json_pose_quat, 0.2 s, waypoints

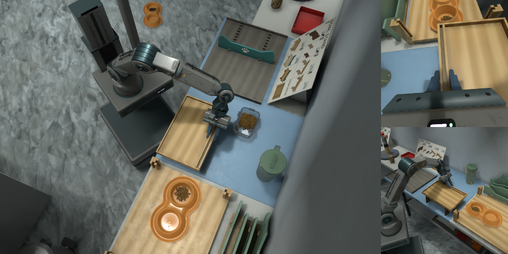R 607 151 119, 32 -51 -80, -86 -50 -2, 23. Base. Camera 1022 -195 1502, -34 20 -92, 57 82 -4
{"arm": {"position": [0.607, 0.151, 0.119], "rotation": [0.150, 0.820, -0.475, 0.282], "gripper": 0.023}, "base": [0.000, 0.000, 0.000]}

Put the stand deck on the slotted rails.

{"arm": {"position": [0.605, 0.151, 0.116], "rotation": [0.157, 0.821, -0.473, 0.279], "gripper": 0.000}}
